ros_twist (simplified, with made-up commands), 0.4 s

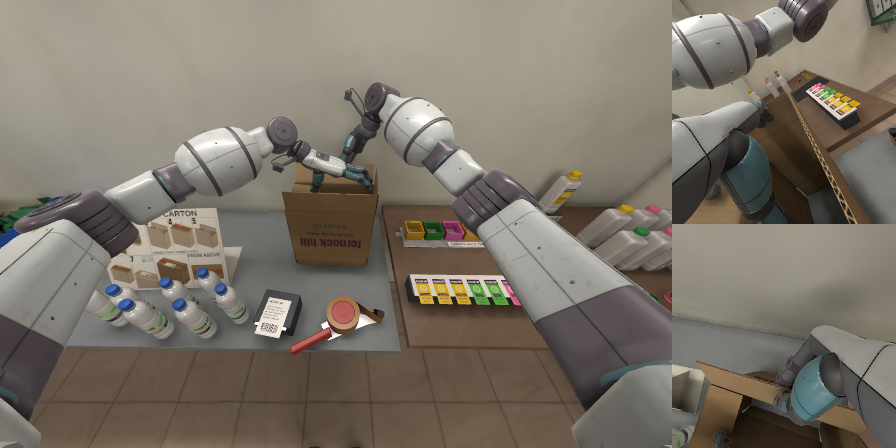R 830 -10 1096, -60 50 -63, 72 -1 -69, 0, tips 22 43 152, 32 61 154, 8 62 153. L 708 -7 1070, -1 -23 -97, 3 97 -23, 119, tips 20 45 129, 30 -160 130, 6 -160 131. Base. Head 0 46. Camera 133 0 1532, 70 0 -72, 0 -100 0

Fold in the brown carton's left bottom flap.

right_twist: {linear: {x: 0.000, y: 0.000, z: 0.000}, angular: {x: 0.00, y: 0.00, z: 0.00}}
right_gripper: {position: 0.000}
right_thumb: {thumb_x: 0.000, thumb_y: 0.000, thumb_z: 0.000}
right_index: {index_x: 0.000, index_y: 0.000, index_z: 0.000}
right_middle: {middle_x: 0.001, middle_y: 0.001, middle_z: 0.002}
left_twist: {linear: {x: 0.000, y: 0.002, z: -0.006}, angular: {x: 0.00, y: 0.00, z: 0.00}}
left_gripper: {position: 0.119}
left_thumb: {thumb_x: 0.002, thumb_y: -0.003, thumb_z: 0.000}
left_index: {index_x: 0.000, index_y: 0.000, index_z: 0.000}
left_middle: {middle_x: 0.000, middle_y: 0.000, middle_z: 0.000}
cmd_vel: {linear: {x: 0.000, y: 0.000}, angular: {z: 0.000}}
head: {pan: 0.00, tilt: 0.00}
